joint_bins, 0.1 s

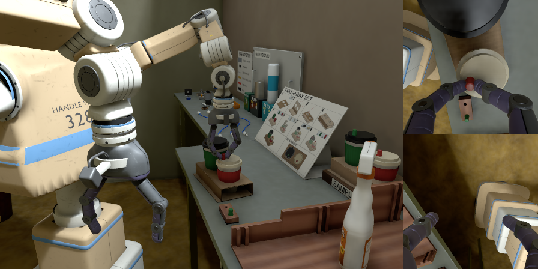R joints 134 41 -121 121 -72 26 -18, 340 -287 194, 0 0 -100, -100 -6 0, 88, tips 0 -53 146, 0 52 146. L joints 119 30 -120 113 -66 16 17, 369 233 126, 0 -1 -100, 89 45 0, 6, tips 0 11 144, 0 -12 145. Torso joints 476. Base. Camera 594 -671 487, -29 91 -30, 95 30 -2

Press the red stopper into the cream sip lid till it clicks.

128 128 128 128 128 128 128 179 128 128 128 128 128 128 128 128 128 128 128 128 128 0 128 131 131 128 123 133 128 128 128 128
